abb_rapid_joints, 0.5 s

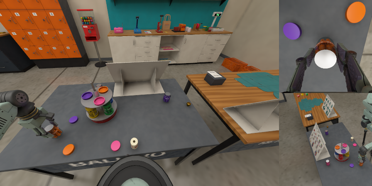R joints -101 94 85 91 86 94 101, 537 460 848, 0 0 -100, -100 1 0, 54. Torso joints 619. Base. Camera 239 -8 1354, 73 -8 -68, -11 -99 0
MoveAbsJ [-101.3,93.7,85.4,90.5,86.4,94.4,101.0], vmax, fine, tool0;
g_MoveTo 54.3;
Set_torso [618.5];
Set_base [0.0,0.0,0.0];

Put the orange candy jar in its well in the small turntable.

MoveAbsJ [-88.5,100.3,81.9,81.6,80.9,99.4,87.3], vmax, fine, tool0;
g_MoveTo 45.1;
Set_base [-0.1,0.0,0.0];
